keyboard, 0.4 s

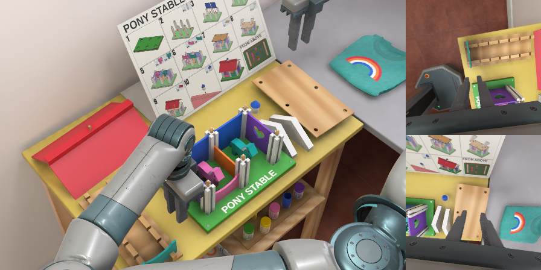R 255 994 1132, 0 100 0, 79 0 61, 37. L -59 1026 620, 0 100 1, -64 0 77, 20. Base. Camera 1908, 0 78 63, 100 0 0

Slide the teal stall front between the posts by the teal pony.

L> a13 f59 s13
